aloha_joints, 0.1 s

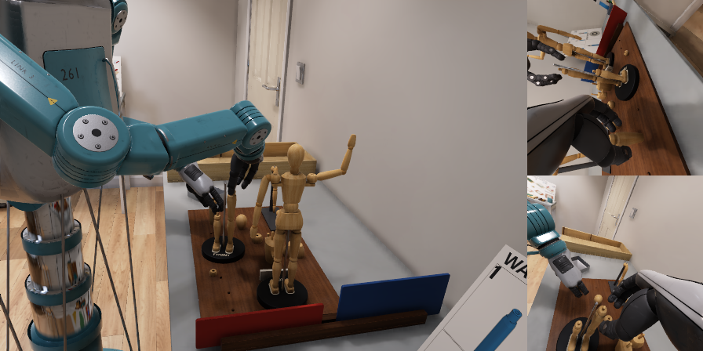R joints 52 5 -61 71 74 -65 -20, 421 93 977, -29 11 -95, 29 96 2, 33, tips 15 23 125, 24 71 126, 6 71 125. L joints -24 14 -14 117 -11 -45 -18, 323 226 847, 28 40 -88, -82 57 0, 37, tips 15 -21 124, 24 -73 125, 7 -72 125. Torso joints 439. Base. Camera 585 -727 1333, -12 92 -36, 99 15 6
[-0.422, 0.246, -0.253, 2.049, -0.200, -0.782, -0.318, 0.38, 0.015, -0.021, 0.124, 0.024, -0.073, 0.125, 0.007, -0.072, 0.125, 0.908, 0.089, -1.063, 1.233, 1.284, -1.132, -0.356, 0.35, 0.015, 0.023, 0.125, 0.024, 0.071, 0.126, 0.006, 0.071, 0.125, 0.439, 0.000, 0.000, 0.000]

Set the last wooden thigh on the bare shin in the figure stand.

[-0.415, 0.253, -0.248, 2.014, -0.193, -0.752, -0.313, 0.27, 0.015, -0.027, 0.124, 0.024, -0.068, 0.125, 0.007, -0.067, 0.125, 0.861, 0.216, -1.021, 1.430, 1.255, -1.131, -0.177, 0.35, 0.015, 0.022, 0.125, 0.024, 0.071, 0.126, 0.006, 0.071, 0.125, 0.439, 0.000, 0.000, 0.000]
